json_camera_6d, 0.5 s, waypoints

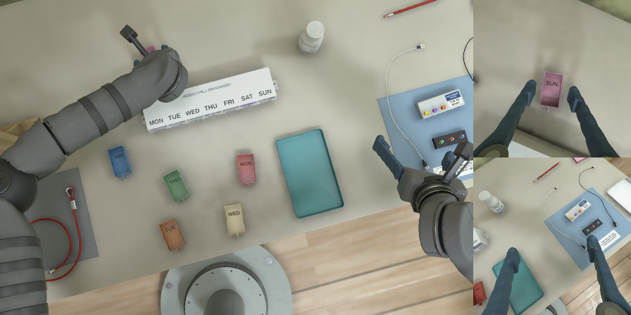R 349 -11 856, 14 -47 87, 97 23 -3, 124. L -203 -238 1052, -24 -34 91, 87 -50 5, 60. Camera 1064, -1 -10 -99
{"right": {"position": [0.349, -0.011, 0.856], "rotation": [0.182, -0.853, -0.489, 0.973, 0.227, -0.032], "gripper": 0.124}, "left": {"position": [-0.203, -0.238, 1.052], "rotation": [-0.438, -0.798, -0.413, 0.865, -0.499, 0.047], "gripper": 0.060}}

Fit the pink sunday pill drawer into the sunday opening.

{"right": {"position": [0.349, -0.011, 0.856], "rotation": [0.182, -0.853, -0.490, 0.973, 0.227, -0.032], "gripper": 0.124}, "left": {"position": [-0.204, -0.237, 1.074], "rotation": [-0.438, -0.797, -0.415, 0.866, -0.499, 0.045], "gripper": 0.060}}
